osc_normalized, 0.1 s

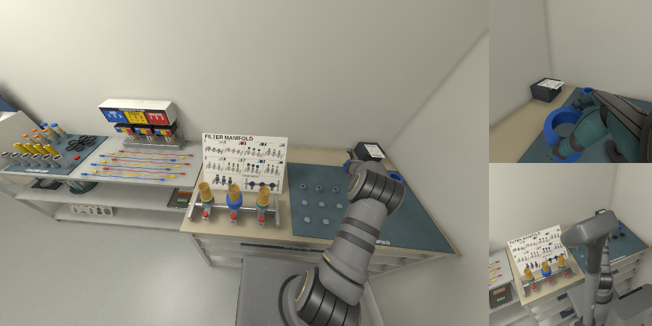R 645 -324 938, 70 4 -71, 7 -100 0, 67, tips 12 -1 105, 18 78 106, 3 79 105. Base. Camera 20 167 1551, 68 8 -73, 11 -99 0

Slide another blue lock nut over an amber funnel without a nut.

[-0.037, 0.133, 0.047, 0.005, 0.001, 0.045, -0.28, 0.000, 0.000, 0.000, 0.000, 0.000, 0.000, 0.000, 0.000, 0.000, 0.000, 0.000, 0.000]
